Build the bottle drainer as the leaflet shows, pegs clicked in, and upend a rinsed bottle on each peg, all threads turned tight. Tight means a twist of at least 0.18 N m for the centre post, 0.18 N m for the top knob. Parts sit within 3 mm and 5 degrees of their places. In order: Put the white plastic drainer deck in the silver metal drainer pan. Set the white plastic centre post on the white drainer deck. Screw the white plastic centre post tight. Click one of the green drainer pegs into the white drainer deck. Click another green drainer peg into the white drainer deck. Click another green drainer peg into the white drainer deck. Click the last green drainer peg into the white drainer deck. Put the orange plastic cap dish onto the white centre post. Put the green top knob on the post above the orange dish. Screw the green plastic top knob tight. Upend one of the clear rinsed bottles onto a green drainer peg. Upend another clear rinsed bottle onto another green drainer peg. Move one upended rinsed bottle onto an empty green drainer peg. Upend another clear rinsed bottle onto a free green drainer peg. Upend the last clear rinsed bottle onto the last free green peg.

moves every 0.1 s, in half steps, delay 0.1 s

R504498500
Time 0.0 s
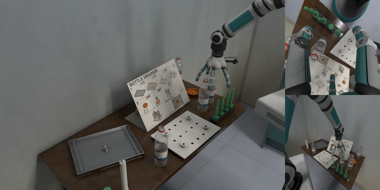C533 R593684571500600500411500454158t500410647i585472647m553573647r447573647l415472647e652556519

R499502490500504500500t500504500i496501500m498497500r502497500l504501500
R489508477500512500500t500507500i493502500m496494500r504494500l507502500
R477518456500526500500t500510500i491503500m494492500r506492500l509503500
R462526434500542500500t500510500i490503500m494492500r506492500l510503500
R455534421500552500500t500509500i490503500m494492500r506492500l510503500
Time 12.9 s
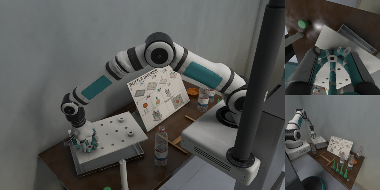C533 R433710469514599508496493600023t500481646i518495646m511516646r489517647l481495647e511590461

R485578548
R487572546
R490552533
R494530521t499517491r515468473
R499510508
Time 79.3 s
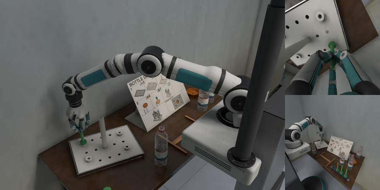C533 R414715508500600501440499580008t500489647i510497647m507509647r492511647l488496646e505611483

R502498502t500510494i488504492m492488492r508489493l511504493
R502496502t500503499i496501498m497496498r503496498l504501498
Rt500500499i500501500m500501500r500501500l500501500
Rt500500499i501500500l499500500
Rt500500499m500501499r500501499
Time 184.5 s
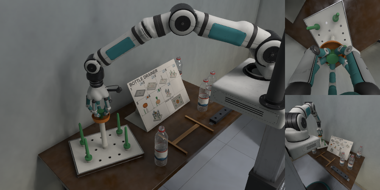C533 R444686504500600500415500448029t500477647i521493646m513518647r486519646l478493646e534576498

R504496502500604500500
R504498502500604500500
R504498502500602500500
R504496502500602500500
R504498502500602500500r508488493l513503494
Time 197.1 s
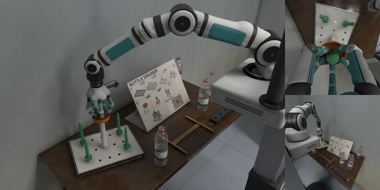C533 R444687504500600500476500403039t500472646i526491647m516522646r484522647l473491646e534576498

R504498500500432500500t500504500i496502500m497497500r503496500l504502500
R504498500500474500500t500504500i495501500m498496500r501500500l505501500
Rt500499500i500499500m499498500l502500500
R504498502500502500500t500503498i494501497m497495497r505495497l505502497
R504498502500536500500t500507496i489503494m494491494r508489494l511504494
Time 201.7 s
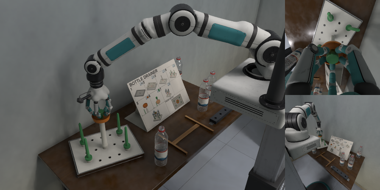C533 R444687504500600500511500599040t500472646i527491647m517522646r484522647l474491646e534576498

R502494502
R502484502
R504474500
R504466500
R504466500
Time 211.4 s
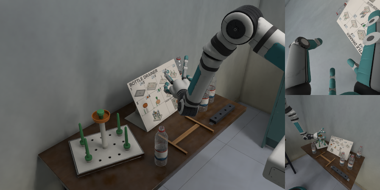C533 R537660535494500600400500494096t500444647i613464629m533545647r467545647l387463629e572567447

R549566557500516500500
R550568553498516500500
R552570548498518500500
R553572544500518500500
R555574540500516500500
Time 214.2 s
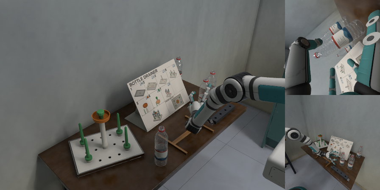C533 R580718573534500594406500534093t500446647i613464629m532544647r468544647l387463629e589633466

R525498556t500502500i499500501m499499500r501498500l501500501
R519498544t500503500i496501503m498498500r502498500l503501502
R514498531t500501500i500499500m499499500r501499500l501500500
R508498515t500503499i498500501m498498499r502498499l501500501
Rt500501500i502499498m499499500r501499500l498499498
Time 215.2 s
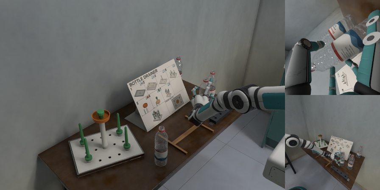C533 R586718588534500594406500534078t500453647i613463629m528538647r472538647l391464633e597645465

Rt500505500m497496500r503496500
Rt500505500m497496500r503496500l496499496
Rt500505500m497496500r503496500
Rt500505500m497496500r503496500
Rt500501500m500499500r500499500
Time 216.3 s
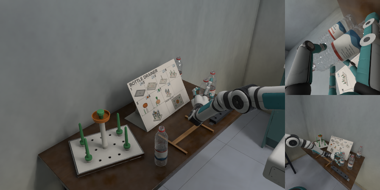C533 R586718588534500594406500534062t500461647i609464633m523532646r477532646l390464632e597645465

R502494498i498501502m499498500l501501501
R502482498r501497500l501501501
R500468498500500502500
R500460498501496508500
R495458495502490518500
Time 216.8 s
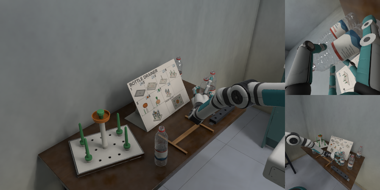C533 R586714588534500594406499534061t500462647i606465635m523532647r477532647l394466635e596639468

R484452488502484532500
R471448479501478542500
R459444473500476550500
R445442464496474555500
R433440460495474557500
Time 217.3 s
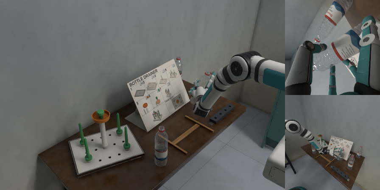C533 R579702584516507598407468518061t500462647i605466636m522532647r477532647l394466635e593611474

R426442456491476557500
R422448455486476556500
R420454455484476554500
R420460453480478555500m500498499l501500500
R418466451476478553500
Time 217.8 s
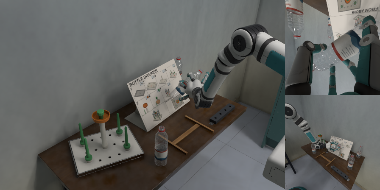C533 R558688572487518597434425505061t500462647i605466636m522532647r477532647l394466636e590586470

R416472451474480551500
R414478452470482550500
R412480452465482548500
R414484452463482547500
R414488450461484543500
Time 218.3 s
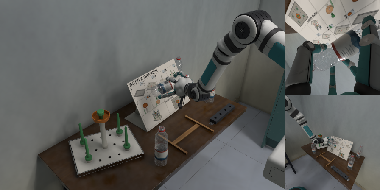C533 R534681558459530586474406520061t500462647i605466636m522531646r477532647l396466636e587573464

R414490450456486541500
R412492452452486540500
R414494454450486534500
R418494455449488530500
R427494458451492526500
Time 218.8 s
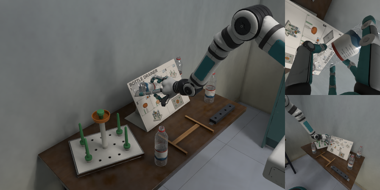C533 R509680544435542564504418558061t500462647i605466636m522531646r477532647l395466636e584568459

R433494463452494522500
R438492467454494517500
R444494468457494513500
R450494472459496509500
R452492471459498507500
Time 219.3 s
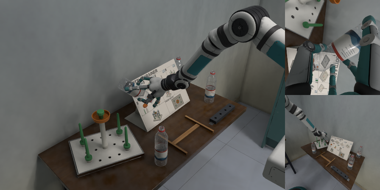C533 R491679533424552539513453587061t500462647i605466636m522531646r477532647l395466636e581569458

R450490472458500505500
R450492472460500503500
R455492473462500502500
R463494476470500501500
R469492479478502499500
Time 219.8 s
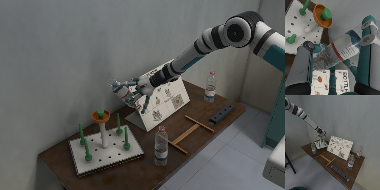C533 R476677525422560517514489598061t500462647i605466636m522531646r477532647l395466636e578573457

R484494486486502500500
R497496494494500501500
hold
hold
hold
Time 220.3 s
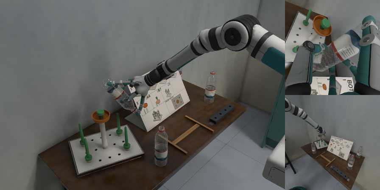C533 R472677522422562511514500599061t500462647i605466636m522531646r477532647l395466636e576575456

hold
B502500500
B510500500
B520500500
B526500500
B524500499
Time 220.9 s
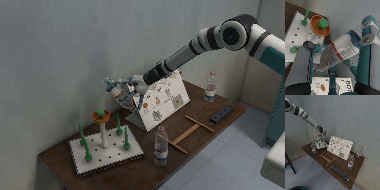C533 R469676524422561511514500599061t500462647i605466636m522531646r477532647l395466636e573575459

B515500499
hold
hold
hold
hold
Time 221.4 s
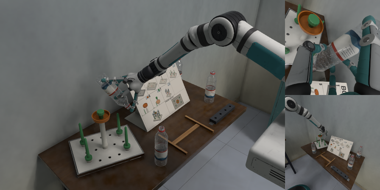C533 R464676530422562511514500599061t500462647i605466636m522531646r477532647l395466636e568574464

hold
hold
hold
hold
hold
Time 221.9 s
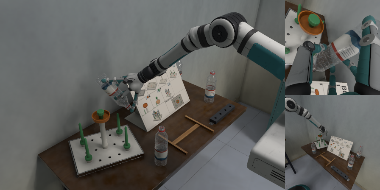C533 R464677530422562511514500599061t500462647i605466636m522531646r477532647l395466636e568575464

hold
R503488506501500506500
R501476512502500514500
R501468512503500524500
R503466508504500532500
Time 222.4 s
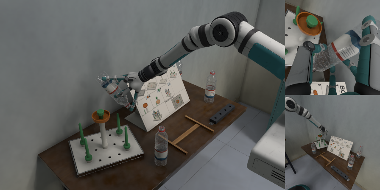C533 R464674531419558511514500599061t500462647i605466636m522531646r477532647l395466636e569575465

R504472498506500536500
R505482489506500538500
R506496481506500538500
R506508479506500538500
R504526485506500538500
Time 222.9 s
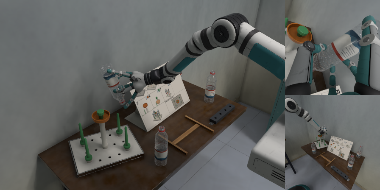C533 R464668530405528513514500599061t500462647i605466636m522531646r477532647l395466636e570577467

R505536493506500536500
R506538499503500528500
R504530502502498518500
R504516500501498510500
R504504498500500504500
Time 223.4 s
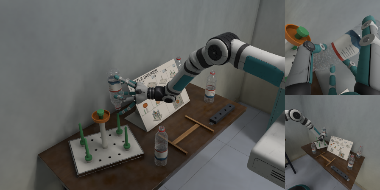C533 R464676529401501514514500599061t500462647i605466636m522531646r477532647l395466636e568596470

hold
hold
R502506498
R502516498
R502522498
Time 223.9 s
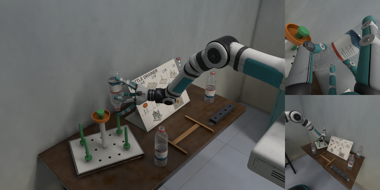C533 R464677529401500514514500599061t500462647i605466636m522531646r477532647l395466636e568598470

R502522500
R504522500
R504524500
R504524500
R504524498
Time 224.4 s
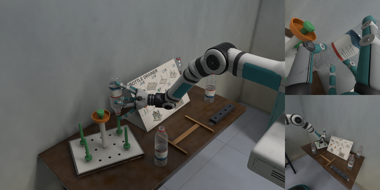C533 R464684529401500514514500599061t500462647i605466636m522531646r477532647l395466636e568605471

R502512500
R502502500
hold
hold
hold
hold
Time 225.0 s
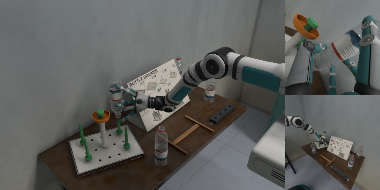C533 R464687529401500514514500599061t500462647i605466636m522531646r477532647l395466636e568608471

hold
R504496500
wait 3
R502510500
R504524500
R504542500
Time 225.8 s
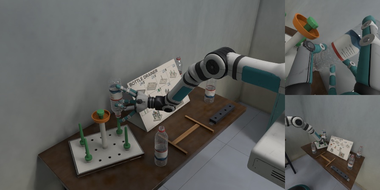C533 R464688529401500514514500599061t500462647i605466636m522531646r477532647l395466636e568609471

R502554500
R504564498
R504562498
R504552500
R504540500
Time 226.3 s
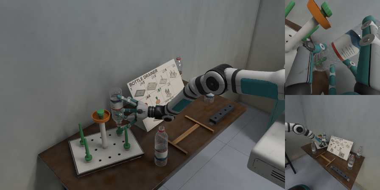C533 R464704529401500514514500599061t500462647i605466636m522531646r477532647l395466636e570627468

R504528500
R504520500m500499500
R504510500t500501500r500499500
Rt500499500m500501500r500501500
Rm501501500
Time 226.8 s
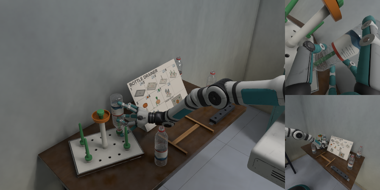C533 R464712529401500514514500599061t500461647i605466636m522531646r477532647l395466636e573639465

Rt500499500r499501500
R502496498t500499500m501501500r499501500
Rt500497500m502503500r498503500
Rt500493500i503499498m504505500r496505500l497499498
Rt500492499i505498496m506507500r495507499l495498496
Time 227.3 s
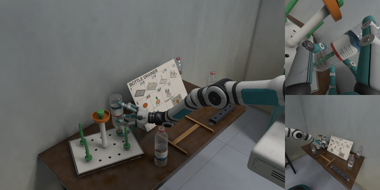C533 R464712529401500514514500599065t500459647i605466636m524533646r476533647l395466636e573639465

Ri506498495m504505500l494498495
Rt500497500i504499496r498503500l495498496
Ri503499497r499501500l496499497
hold
Ri504499496
hold
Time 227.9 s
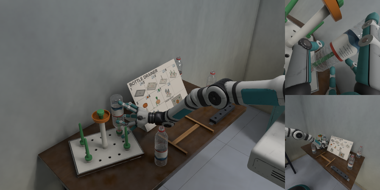C533 R464712529401500514514500599081t500451647i610464632m529539646r471540647l387464629e573639465

hold
R518494498t500498500m501502500r499501500
R536488496
R550482494
R561482491m501501500r499501500
R570484492t500496500m503503500r497504500
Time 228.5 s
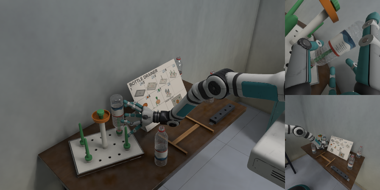C533 R472710528401500514514500599084t500449647i610464631m529541646r471540647l387464629e572630469

R576486499500502500500t500495500m503504500r497505500
R585490518500510500500m503504500r497504500
R591492536500518500500
R592494548500522500500
R591496552500524500500
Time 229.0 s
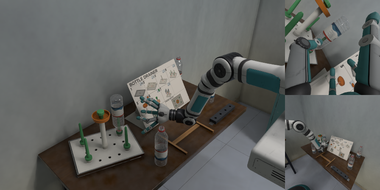C533 R495707533403500524524500597095t500445647i610464631m533545646r467545647l387464629e579617477

R591498556500524502500
R589498556500522502500
R587498556500524500500
R587496556500526500500
R587498554500528500500
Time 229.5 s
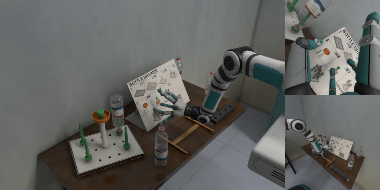C533 R519707549411500545545500589095t500445647i610464631m533545646r467545647l387464629e590613484

R587498554502530500500
R587500552500532500500
R584498549500536500500
R580498543500538500500
R573500538500538500500
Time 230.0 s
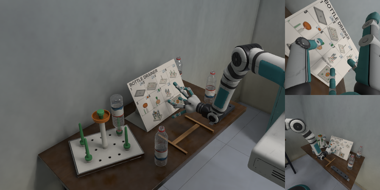C533 R543707565428500570570500572095t500445647i610464631m533545646r467545647l387464629e598612487

R564500533500538500500
R560500527500538500500
R555502524500538500500
R553504522500540500500
R553506520500540500500
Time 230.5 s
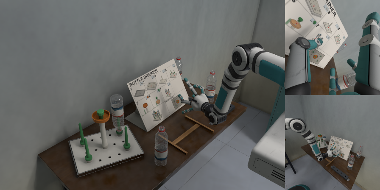C533 R562708574457500590590500543095t500445647i610464631m533545646r467545647l387464629e599611487

R553508520502538500500
R555510522502538500500
R557512524500540500500
R561514525500540500500
R566518527500538500500
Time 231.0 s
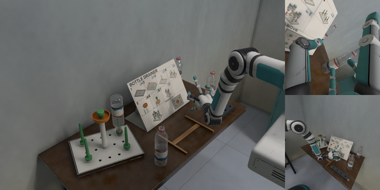C533 R578711581492500600600500508095t500445647i610464631m533545646r467545647l387464629e596615486

R570522528500538500500
R572522528500536502500
R557518524500526502500
R538510516500516500500
R519504506
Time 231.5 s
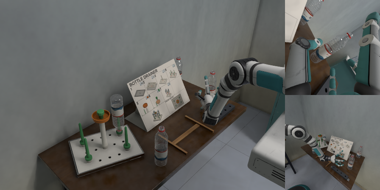C533 R597717589521499598598500479095t500445647i610464631m533545646r467545647l387464629e598625484

hold
hold
hold
R500498498500502500500
R500498502
R503498512
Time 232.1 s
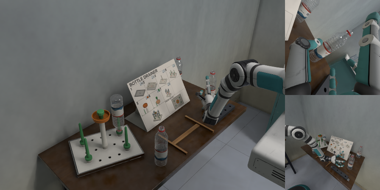C533 R598717589524500597597500476095t500445647i610464631m533545646r467545647l387464629e598627484

R509496525t500502500i502499498m499499500r501499500
R513496543t500505500m497496500r503496500
R516498554
R517498558t500505500m497496500r503496500
R515498557m499498500r501498500
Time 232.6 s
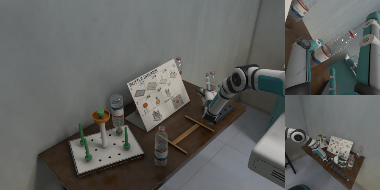C533 R600717599524499597597500476088t500448647i611464631m531543646r469543647l387464629e601633483

R514498547t500503499i500501500m499498500r501498500l503501502
R510498531t500501500i502500498m500500501r500499500l500500499
R504496514i503499497m499499500r501499500
R500496502t500499500l498499498
Rl499500500
